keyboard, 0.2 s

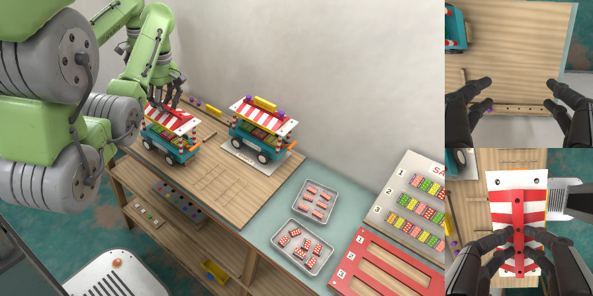R -153 529 738, -1 100 0, -64 0 -77, 10, tips 19 -13 147, 18 13 147, -18 13 147, -18 -13 147. L -272 561 969, 0 100 0, -77 0 63, 82, tips 18 49 147, 18 -49 147, -18 -50 146, -18 49 147. Base. Camera 732, 3 69 72, 100 -4 0

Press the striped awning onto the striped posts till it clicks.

R> f5 x10
